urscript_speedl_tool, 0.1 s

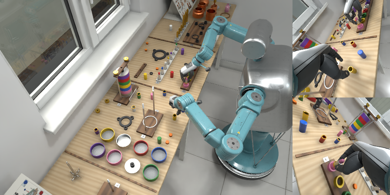R 193 1111 1070, -1 100 0, -100 -1 -9, 3, tips 14 32 124, 17 55 125, 7 45 63. L 106 1085 818, -1 100 0, 44 1 -90, 24, tips 15 -20 124, 15 -74 126, 7 -43 74. Base. Camera 1177, -4 76 64, 100 5 0

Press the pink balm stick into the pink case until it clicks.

speedl(in_tool([0.004, -0.001, 0.012, 0.00, 0.00, 0.00]), a=5) # right
rq_move(255) # right
set_thumb([0.005, 0.040, -0.035]) # right
set_index([0.012, -0.040, -0.046]) # right
set_middle([0.000, 0.000, 0.000]) # right
speedl(in_tool([0.000, 0.000, 0.000, 0.00, 0.00, 0.00]), a=5) # left
rq_move(191) # left
set_thumb([0.000, 0.000, 0.000]) # left
set_index([0.000, 0.000, 0.000]) # left
set_middle([0.000, 0.000, 0.000]) # left
set_base([0.000, 0.000, 0.00])
